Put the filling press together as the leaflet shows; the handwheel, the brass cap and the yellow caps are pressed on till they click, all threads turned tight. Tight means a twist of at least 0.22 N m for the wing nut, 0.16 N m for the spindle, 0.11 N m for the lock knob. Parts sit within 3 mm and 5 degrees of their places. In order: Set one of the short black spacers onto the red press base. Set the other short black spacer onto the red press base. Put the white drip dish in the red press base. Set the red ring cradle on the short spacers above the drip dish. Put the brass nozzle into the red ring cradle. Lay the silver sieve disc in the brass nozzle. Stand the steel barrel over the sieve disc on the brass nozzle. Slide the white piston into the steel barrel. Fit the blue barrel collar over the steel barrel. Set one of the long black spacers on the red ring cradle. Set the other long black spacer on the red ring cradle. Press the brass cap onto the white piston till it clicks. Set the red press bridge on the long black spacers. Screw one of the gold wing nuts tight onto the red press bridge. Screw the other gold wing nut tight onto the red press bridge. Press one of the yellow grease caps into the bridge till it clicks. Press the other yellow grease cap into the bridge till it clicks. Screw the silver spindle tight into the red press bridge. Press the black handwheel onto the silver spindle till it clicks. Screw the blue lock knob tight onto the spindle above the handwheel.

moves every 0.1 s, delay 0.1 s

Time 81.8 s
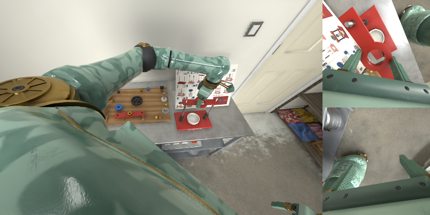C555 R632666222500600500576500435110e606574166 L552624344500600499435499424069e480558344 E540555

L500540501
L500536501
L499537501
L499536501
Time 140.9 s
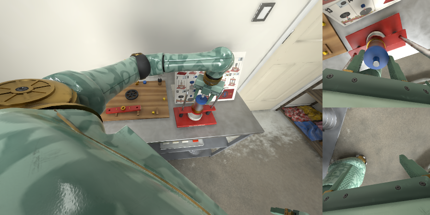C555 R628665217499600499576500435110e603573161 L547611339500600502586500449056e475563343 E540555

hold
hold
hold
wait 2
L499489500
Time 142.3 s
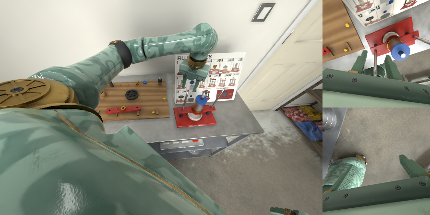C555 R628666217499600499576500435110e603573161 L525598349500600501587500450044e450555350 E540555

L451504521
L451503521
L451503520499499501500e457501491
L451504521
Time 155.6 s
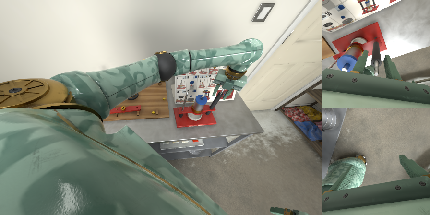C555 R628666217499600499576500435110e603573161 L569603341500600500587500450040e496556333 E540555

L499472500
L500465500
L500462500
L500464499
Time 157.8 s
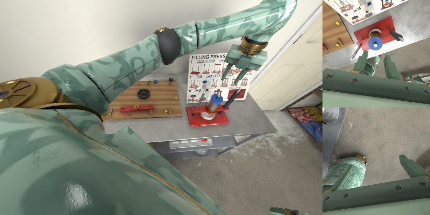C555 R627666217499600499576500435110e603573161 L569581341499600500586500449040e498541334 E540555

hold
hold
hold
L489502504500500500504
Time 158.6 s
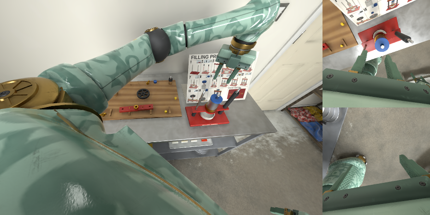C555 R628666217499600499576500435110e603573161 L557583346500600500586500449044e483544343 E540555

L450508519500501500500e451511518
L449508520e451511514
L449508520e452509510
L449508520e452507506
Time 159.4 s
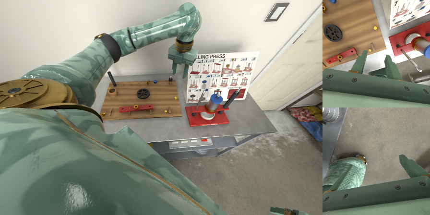C555 R628666217499600499576500435110e603573161 L510591365501600500586500448044e440551350 E540555

L449508520
L449508520
L450508520
L450508520
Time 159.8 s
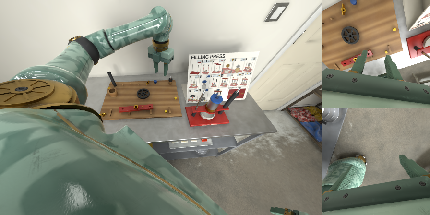C555 R628666217499600499576500435110e603573161 L491594373500600500585500447044e422551346 E540555

L450508520
L449508520500500500500
L449508520500501500500
L449507520
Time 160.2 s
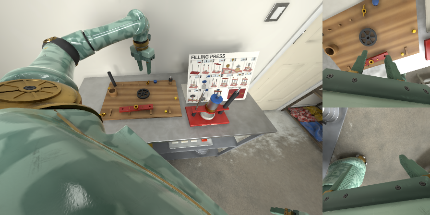C555 R628666217499600499576500435110e603573161 L469598382500600500585500447044e408549339 E540555

L450508519
L450508520
L449508520
L450507519
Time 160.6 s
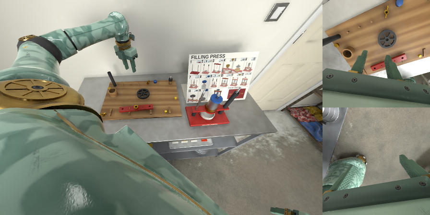C555 R628666217499600499576500435110e603573161 L447602391500600500585500447044e401545334 E540555

L449507520501501500500
L450508520
L450509520
L453511519
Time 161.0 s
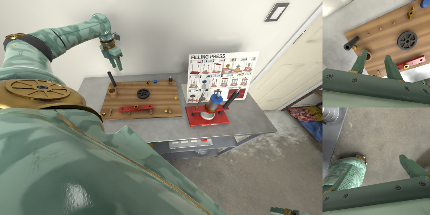C555 R628666217499600499576500435110e603573161 L424606401501600500584499446044e399545333 E540555

L457512517
L472515511
L486516505
L496510502
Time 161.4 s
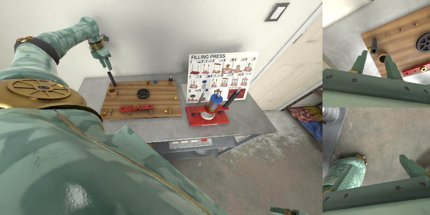C555 R628665217499600499576500435110e603573161 L408612407501600500584499446044e402548335 E540555

L500503501
hold
hold
L501506499
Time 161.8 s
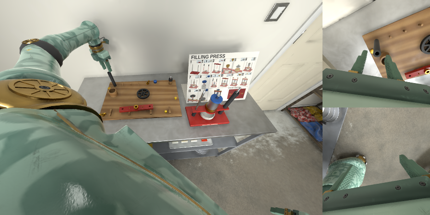C555 R628666217499600499576500435110e603573161 L408613407500600500584500446044e402549335 E540555

L501514498500500501500
L501517498
L501516498501500501500
L501513499
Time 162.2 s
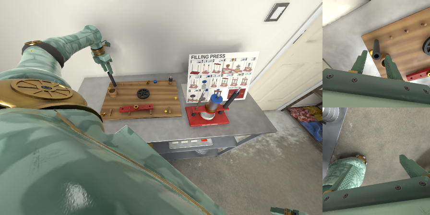C555 R628666217499600499576500435110e603573161 L409619406499600500584501446044e403551335 E540555

L500509499
L500505500
hold
hold
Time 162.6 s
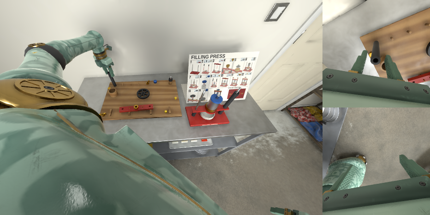C555 R628666217499600499576500435110e603573161 L409623406499600501584502446044e403552335 E540555

L500499500500500500465
hold
hold
hold
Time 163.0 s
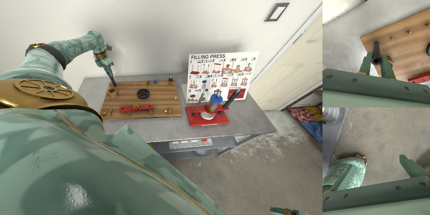C555 R628666217499600499576500435110e603573161 L409623406499600501584502446020e403552335 E540555

hold
hold
L500489499
L501479498
L508475495500500499500
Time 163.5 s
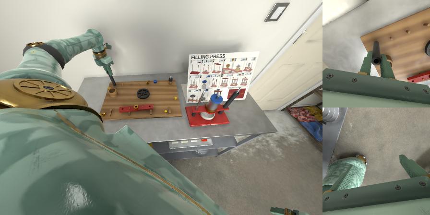C555 R628665217499600499576500435110e603573161 L409618406499600501584502446020e402550335 E540555

L519474491499500499500
L531476485
L540479480
L544481478499501499500
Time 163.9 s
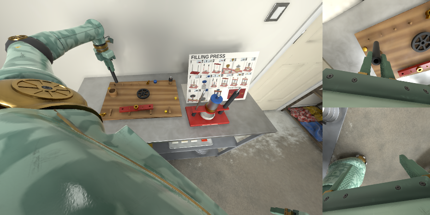C555 R628666217499600499576500435110e603573161 L424607399499600501584501446020e397544332 E540555

L546481477
L546482478
L546482477500501500500
L547482477
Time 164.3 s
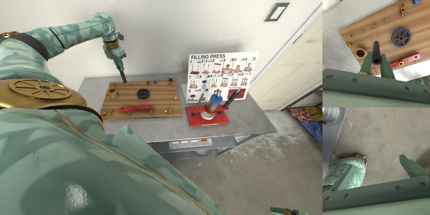C555 R628665217499600499576500435110e603573161 L444599389499600501583501445020e397543332 E540555

L547482477
L546483478499501499500
L546482478
L546482477
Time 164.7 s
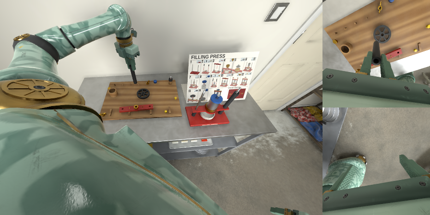C555 R628665217499600499576500435110e603573161 L464591379500600501583501444020e404547337 E540555

L546483477
L546482478499501500500
L545482478
L546482478
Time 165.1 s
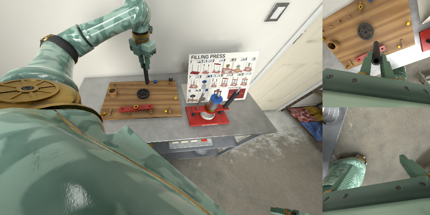C555 R628666217499600499576500435110e603573161 L482584370499600500582501443020e417548344 E540555

L545482478
L545482477
L545482478500501500500
L546482478
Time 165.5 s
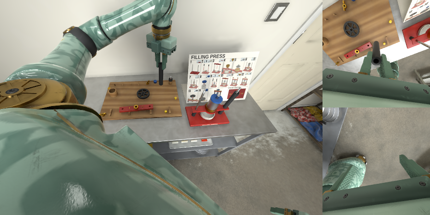C555 R628665217499600499576500435110e603573161 L502577360499600500582501443020e434544350 E540555

L545482478
L544482477
L545481477500501499500
L545482478
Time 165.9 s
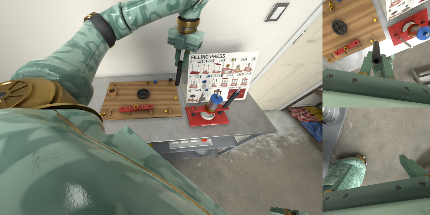C555 R628666217499600499576500435110e603573161 L521569350499600500582501442020e453536351 E540555

L545483478
L544484478
L540487480
L530495485500501499500e529498491
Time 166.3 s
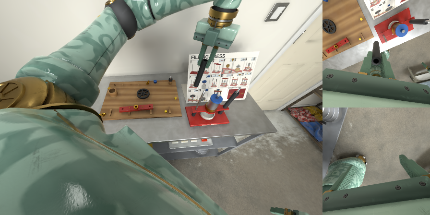C555 R627666217499600499576500435110e603573161 L542562340499600501581501442020e472528347 E540555

L518503491e517507495
L508504496
hold
hold
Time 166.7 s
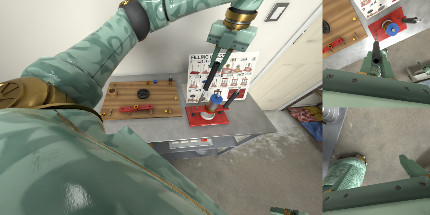C555 R628666217499600499576500435110e603573161 L546563338500600501581501441020e477530346 E540555

hold
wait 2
L499500501
hold
L499500500
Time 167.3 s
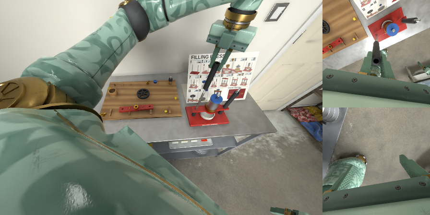C555 R628666217499600499576500435110e603573161 L545563338500600500581501441020e477530346 E540555

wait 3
L500501500
L501503500
L501504500
L500505500
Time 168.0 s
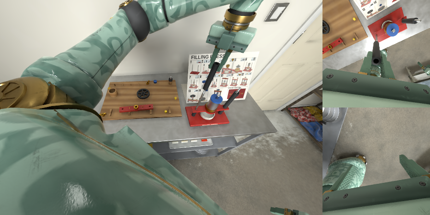C555 R628666217499600499576500435110e603573161 L546564338499600500581501441020e477531346 E540555

L500505500
L500504500
L500504500
L499504500
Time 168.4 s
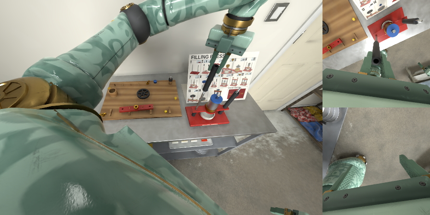C555 R628666217499600499576500435110e603573161 L546567339500600500581501441020e477533346 E540555

L499504500
L500504499
L500504499
L499504500
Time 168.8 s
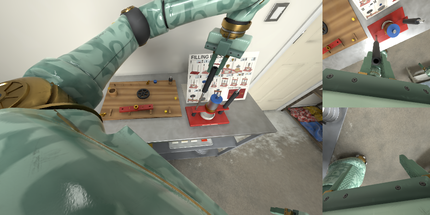C555 R628666217499600499576500435110e603573161 L546569338500600500581501441020e477534346 E540555

L499505500
L500505500
L500504500
L500504499
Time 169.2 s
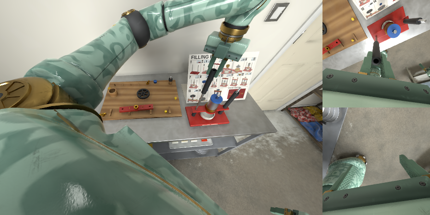C555 R628666217499600499576500435110e603573161 L546571339500600500581501441020e477536346 E540555

hold
L499500500
hold
hold
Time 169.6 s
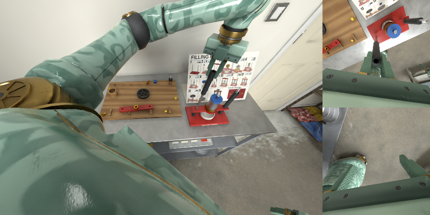C555 R628666217499600499576500435110e603573161 L546572339500600500581501441020e476536346 E540555

L500510500
L499521500
L499531500e498527500
L500538499e499533498
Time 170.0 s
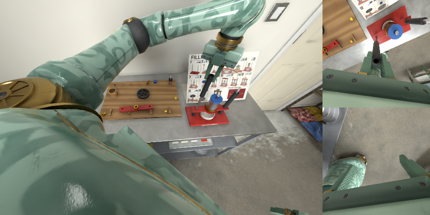C555 R628666217499600499576500435110e603573161 L546583339500600500581500441020e476543347 E540555

L500541499e498532497
L499541499e497531496
L499537500
L499531500
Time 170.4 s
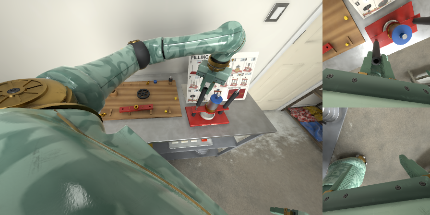C555 R628666217499600499576500435110e603573161 L546598339500600500581500441020e475557345 E540555

L500522500
L500513500
L499506500
hold
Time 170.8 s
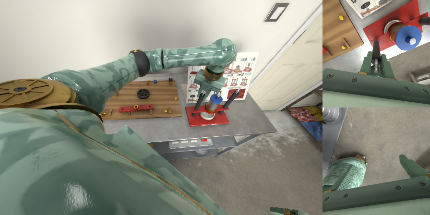C555 R628666217499600499576500435110e603573162 L546605339500600500581500441020e474561344 E540555

hold
hold
L500500500500500501520
hold
L499500500500500500500
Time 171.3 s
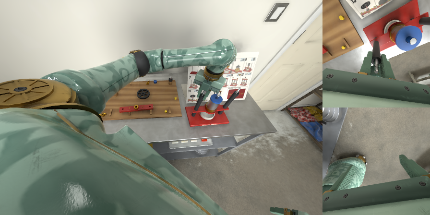C555 R628666217499600499576500435110e603573161 L546605339499600500581501441040e475561344 E540555

hold
hold
hold
L498492496
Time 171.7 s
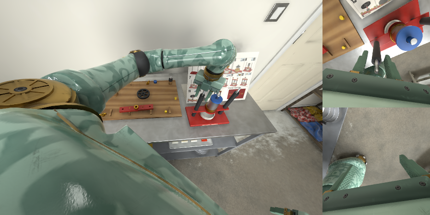C555 R628666217499600499576500435110e603573161 L546605339500600500581500441040e474561344 E540555

L493485490500499500500
L482487479499498500500
L471493472499497500500e477496508
L459499482500496500500e464500509
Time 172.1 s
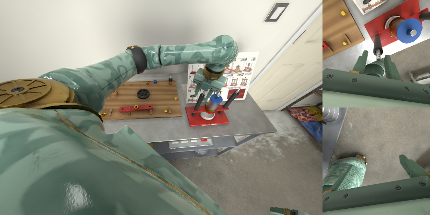C555 R628666217499600499576500435110e603573161 L538600331500600500582500443040e468558347 E540555

L451505498500496500500e453503508
L448509512499496500500e446503505
L450510521499496501500e446505500
L451511524500496501500
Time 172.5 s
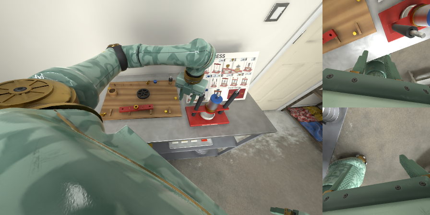C555 R628666217499600499576500435110e603573161 L517603335501600500586499449040e446559349 E540555

L452512524500496501500
L452511525500496501500
L452511526500497500500
L452511525500497500500
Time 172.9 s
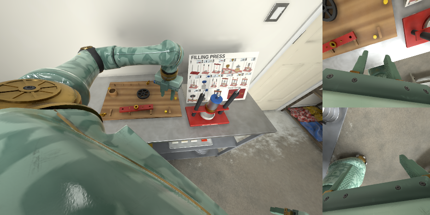C555 R628666217499600499576500435110e603573161 L499608344500600500588500453040e423558345 E540555

L452511525500496501500
L453510524500496501500
L453511524500496500500
L452511525501496500500
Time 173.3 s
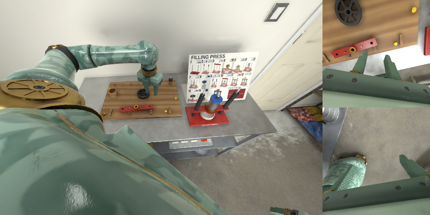C555 R628666217499600499576500435110e603573161 L478613355500600499591500458040e406552337 E540555

L453510525501497500500
L452510525500497500500
L453511525500496500500
L453511525500496500500
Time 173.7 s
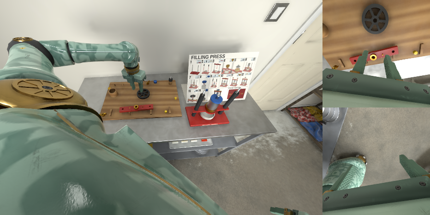C555 R628666217499600499576500435110e603573161 L455619368500600499593499464040e396544331 E540555

L453510524501497501500
L452510524501497501500
L453511525500496500500
L453511525500496500500
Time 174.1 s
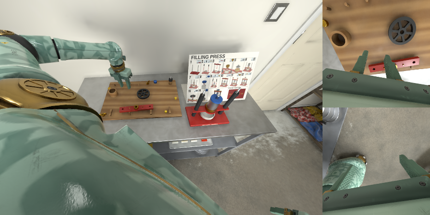C555 R628666217499600499576500435110e603573161 L434624380500600499595500469040e392540328 E540555

L453511524501497500500
L453511524501497500500
L454511524501496500500
L456513523500496501500
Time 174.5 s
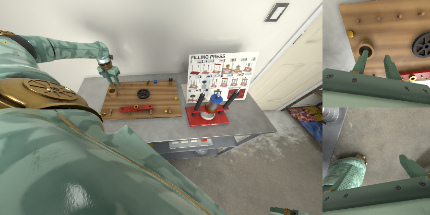C555 R628666217499600499576500435110e603573161 L413629391501600500597499474040e393542328 E540555

L460515521500497501500
L473517514500498500500
L487517507
L496510502501499501500
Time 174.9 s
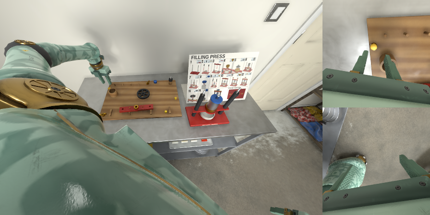C555 R628666217499600499576500435110e603573161 L401635397501600499597499477040e398551332 E540555

L500503500
hold
hold
hold
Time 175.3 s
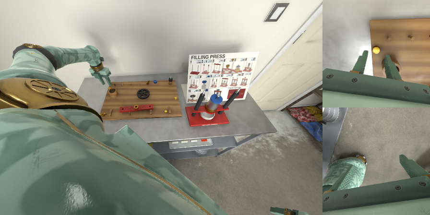C555 R628666217499600499576500435110e603573161 L400637397500600500598500478040e398551332 E540555

hold
hold
L501500500
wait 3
L500507499
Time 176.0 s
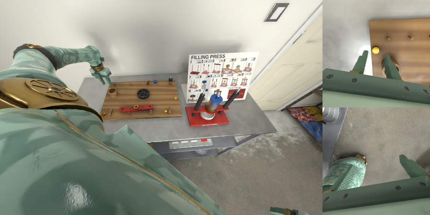C555 R628666217499600499576500435110e603573161 L401637397500600500598500478040e398551332 E540555

L499515499
L499518499501500500500
L499518499
L499515500
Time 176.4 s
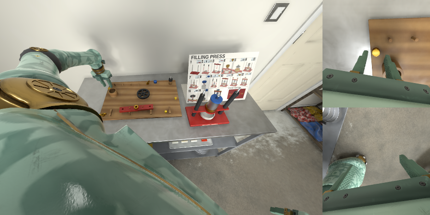C555 R628666217499600499576500435110e603573161 L400644397500600501598500478040e400555332 E540555

L500510500
L500505500501500500500
hold
hold
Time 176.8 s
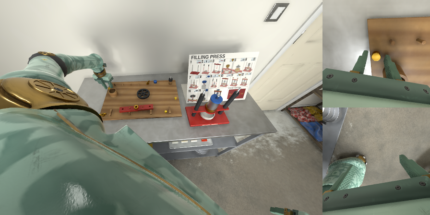C555 R628666217499600499576500435110e603573161 L400647397500600501598500478040e401557333 E540555

hold
L500500500500500500469
hold
hold
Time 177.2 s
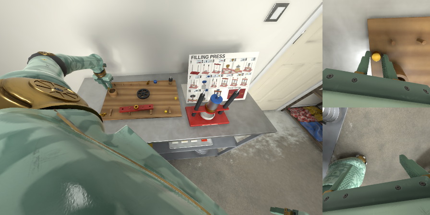C555 R628666217499600499576500435110e603573161 L400647397500600501598500478020e401557333 E540555

hold
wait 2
L500489499
L502477499499500500500
L509466496499501500500
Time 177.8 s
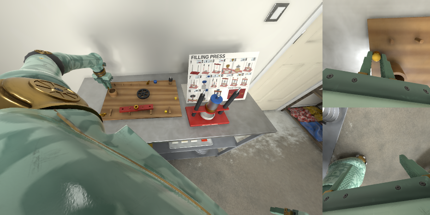C555 R628666217499600499576500435110e603573161 L401643397500600501597500478020e399554332 E540555

L519461493499502500500
L530463489499503499500
L539467487499503499500
L544473485499503500500
